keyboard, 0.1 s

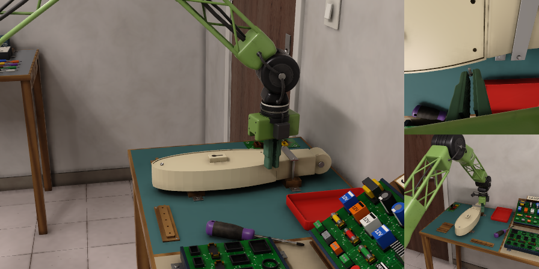R 166 548 1196, -1 100 0, 92 1 40, 8. Base. Camera 1414, 0 36 93, 100 0 0

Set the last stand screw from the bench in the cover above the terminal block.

> f7 x2
